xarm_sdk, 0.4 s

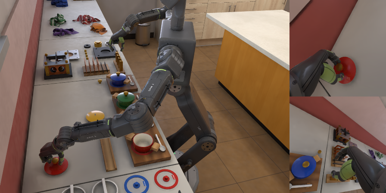R 384 -332 228, -1 0 -100, 100 0 -1, 42, tips 15 18 124, 23 75 125, 6 76 125, -10 40 66, -22 39 60. L 506 493 44, -2 1 -100, -97 26 2, 35, tips 16 -22 124, 23 -72 125, 6 -71 125, -10 -41 63, -22 -40 57. Base. Camera 70 1233 936, 6 -83 -56, -99 -10 4
right.set_servo_cartesian([383.8, -331.6, 228.5, -179.3, -0.2, 90.2])
right.set_gripper_position(372)
right.move_thumb(14.8, 18.4, 124.2)
right.move_index(23.5, 75.2, 125.1)
right.move_middle(6.0, 75.6, 125.4)
right.move_ring(-10.1, 40.3, 65.7)
right.move_little(-21.6, 38.7, 59.6)
left.set_servo_cartesian([506.0, 492.9, 43.6, 178.9, 0.2, -104.8])
left.set_gripper_position(306)
left.move_thumb(15.8, -21.9, 124.0)
left.move_index(23.2, -71.8, 125.0)
left.move_middle(6.1, -71.2, 125.0)
left.move_ring(-9.8, -40.6, 63.1)
left.move_little(-21.6, -39.5, 56.8)
base.move(0.0, 0.0, 0.0)

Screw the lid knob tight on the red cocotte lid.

right.set_servo_cartesian([384.5, -331.9, 228.3, -179.3, -0.3, 90.1])
right.set_gripper_position(373)
right.move_thumb(14.9, 18.3, 124.2)
right.move_index(23.6, 76.1, 125.1)
right.move_middle(5.9, 76.3, 125.4)
right.move_ring(-10.2, 40.2, 65.8)
right.move_little(-21.3, 38.7, 59.6)
left.set_servo_cartesian([506.7, 491.0, 44.3, 179.2, 0.1, -79.0])
left.set_gripper_position(303)
left.move_thumb(15.4, -22.0, 124.0)
left.move_index(23.2, -71.6, 124.6)
left.move_middle(6.1, -71.3, 125.0)
left.move_ring(-9.8, -40.6, 65.0)
left.move_little(-21.4, -39.6, 58.6)
base.move(0.0, -0.1, 0.0)
